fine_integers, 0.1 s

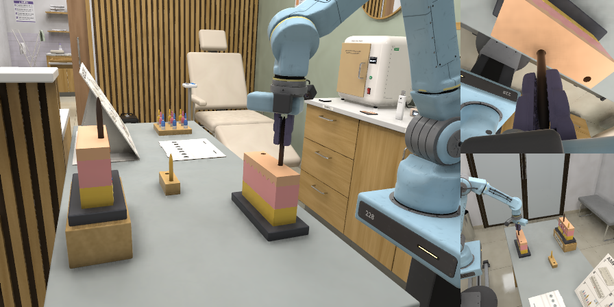R 483 5 178, 0 0 -100, 71 -71 0, 9. Camera 832 620 360, -34 -89 -30, -94 35 3
48327,512,17811,29008,12039,-50,891

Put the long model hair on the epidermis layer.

48326,512,15611,29000,12044,-47,623
